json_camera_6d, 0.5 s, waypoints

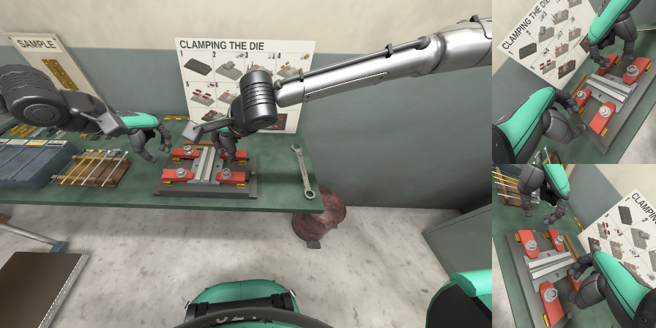R -53 -27 441, 0 65 76, -55 -64 54, 27, tips 15 26 124, 24 68 125, 6 67 125, -10 40 66, -21 39 60. L -226 -29 423, -2 65 76, -41 69 -60, 26, tips 15 -27 125, 24 -67 125, 6 -68 125, -10 -40 66, -21 -40 59. Base. Camera 429, 1 -65 -76
{"right": {"position": [-0.053, -0.027, 0.441], "rotation": [-0.834, 0.419, -0.360, -0.552, -0.638, 0.537], "gripper": 0.027, "thumb": [0.015, 0.026, 0.124], "index": [0.024, 0.068, 0.125], "middle": [0.006, 0.067, 0.125], "ring": [-0.010, 0.040, 0.066], "little": [-0.021, 0.039, 0.060]}, "left": {"position": [-0.226, -0.029, 0.423], "rotation": [0.913, 0.320, -0.254, -0.408, 0.686, -0.602], "gripper": 0.026, "thumb": [0.015, -0.027, 0.125], "index": [0.024, -0.067, 0.125], "middle": [0.006, -0.068, 0.125], "ring": [-0.010, -0.040, 0.066], "little": [-0.021, -0.040, 0.059]}, "base": [0.000, 0.000, 0.000]}

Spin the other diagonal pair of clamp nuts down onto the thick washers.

{"right": {"position": [-0.053, -0.011, 0.427], "rotation": [-0.143, 0.754, -0.641, -0.990, -0.113, 0.088], "gripper": 0.027, "thumb": [0.015, 0.026, 0.124], "index": [0.024, 0.068, 0.125], "middle": [0.006, 0.068, 0.126], "ring": [-0.010, 0.040, 0.066], "little": [-0.021, 0.039, 0.059]}, "left": {"position": [-0.195, -0.052, 0.452], "rotation": [0.898, -0.325, 0.297, 0.440, 0.685, -0.580], "gripper": 0.025, "thumb": [0.016, -0.027, 0.125], "index": [0.024, -0.067, 0.126], "middle": [0.006, -0.067, 0.125], "ring": [-0.010, -0.040, 0.066], "little": [-0.021, -0.040, 0.059]}, "base": [0.000, 0.000, 0.000]}
